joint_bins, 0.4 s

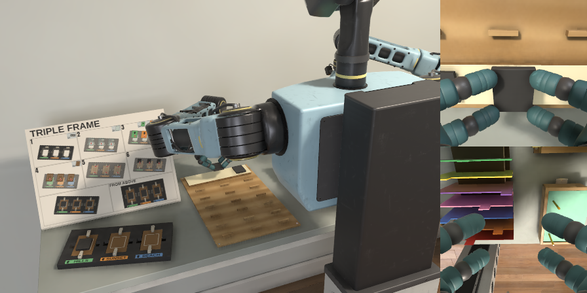R joints 81 59 -64 121 -85 107 -28, 399 -215 240, 0 1 -100, 0 -100 -1, 45, tips 19 -30 115, 19 30 115, -19 30 115, -19 -30 115. L joints 70 29 -80 75 73 -86 -44, 548 150 49, 1 0 -100, -1 100 0, 24, tips 19 20 109, 19 -20 109, -19 -20 109, -19 20 109. Torso joints 697. Base. Camera -674 511 726, 87 -27 -42, -32 -95 -5

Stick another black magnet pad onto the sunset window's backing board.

128 128 128 127 128 128 127 102 128 128 128 128 128 128 128 128 128 128 128 128 114 208 133 218 135 130 135 20 128 128 128 128 128 128 128 128 128 128 128 128 128 128 128 128
